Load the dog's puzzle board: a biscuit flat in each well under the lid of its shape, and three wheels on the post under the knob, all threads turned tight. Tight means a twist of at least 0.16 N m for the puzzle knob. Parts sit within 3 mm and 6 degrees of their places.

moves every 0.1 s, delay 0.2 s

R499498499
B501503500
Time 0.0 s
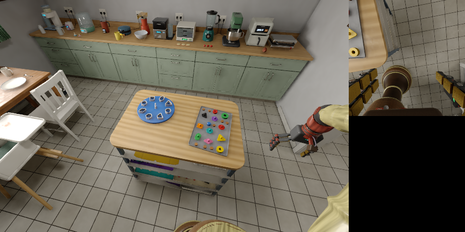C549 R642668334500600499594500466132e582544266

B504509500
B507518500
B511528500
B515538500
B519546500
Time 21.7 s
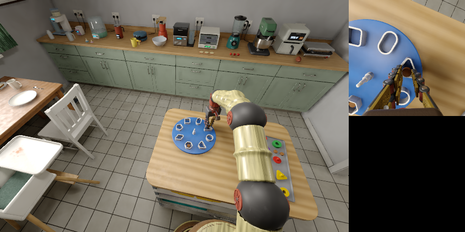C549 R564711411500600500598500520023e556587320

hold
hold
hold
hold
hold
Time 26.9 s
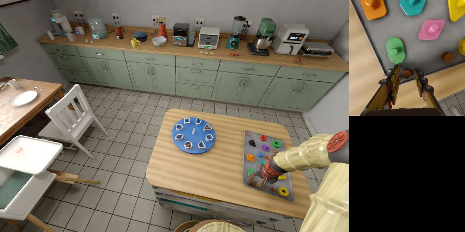C549 R615722313500600500578500438035e586559275

hold
hold
hold
R500499499500500500497
hold
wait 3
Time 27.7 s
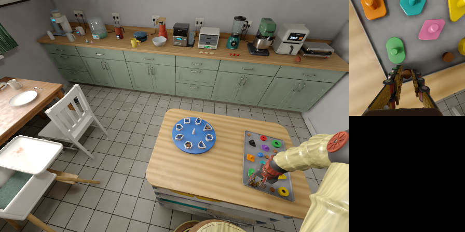C549 R615721313500600500578500438023e586559275

hold
hold
hold
R499499500
Re503498509
R499499500
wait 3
R499492499
R499482499
R497467502
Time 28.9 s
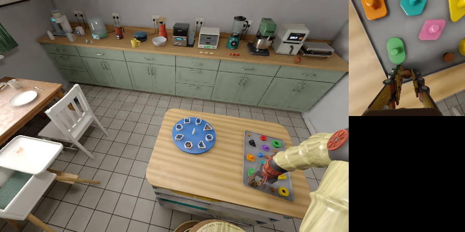C549 R615721313500600500578500438023e586558276

R493457506
R486453517500498500500
R479458526500497500500
R471470536500496500500
R467482542500496500500
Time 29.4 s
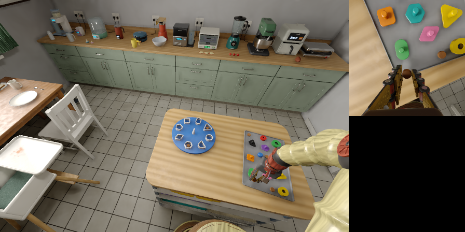C549 R612706316500600501579500438023e578549268

R464492545499496501500
R464496545500496501500
R464498545501496501500
R464499544501495501500
R464499544501495501500
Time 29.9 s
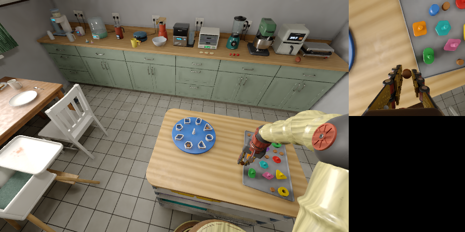C549 R597697337501600499583499444023e569548274

R465499545501496501500
R465498545501496501500
R465498545501495501500
R465498545501495501500
R465499544501496501500
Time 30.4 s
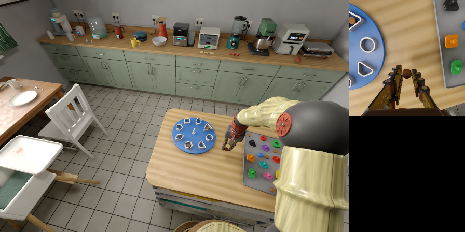C549 R579697359501600499587499450023e562553287

R465499544501496501500
R465498544501496500500
R465498544501495500500
R465498544501495501500
R465499544501496501500
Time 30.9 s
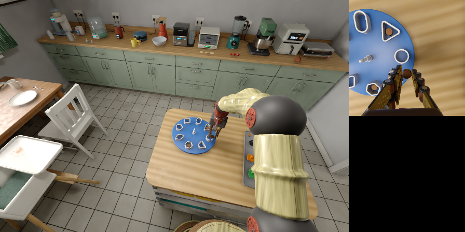C549 R564697380500600500590499457023e554562300

R465498544501496501500
R465498544501496500500
R465498543501495501500
R466501543501495501500
R467504543502496501500
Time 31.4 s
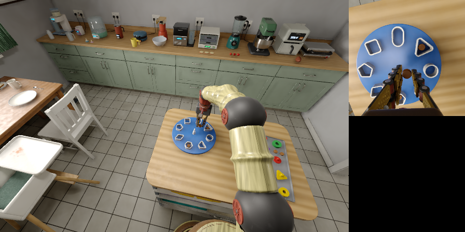C549 R544697405501600499593499464023e546575313

R469512539502496500500
R474518533501497500500
R484520520501498500500
R493516509
R500508500
